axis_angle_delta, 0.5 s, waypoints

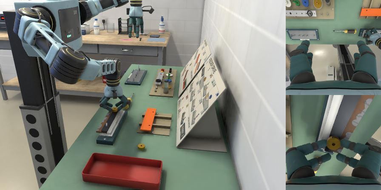R 333 -93 43, 1 0 -100, -93 -37 0, 22, tips 19 -19 109, 19 20 109, -19 14 106, -19 -13 106. L 381 200 355, 0 0 -100, 0 -100 0, 112, tips 19 66 131, 19 -66 131, -19 -66 131, -19 66 131. Base. Camera 638 -1050 577, -16 90 -41, 98 18 0

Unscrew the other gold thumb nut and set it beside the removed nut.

right position: -1.1 -2.0 0.1; rotation: 0.00 0.00 1.00 76.4; gripper: 0.8; thumb: 0.0 0.4 -0.2; index: 0.0 -0.5 -0.3; middle: 0.0 0.0 0.0; ring: 0.0 0.0 0.0
left position: 0.0 0.0 0.0
base: 0.0 0.0 0.0
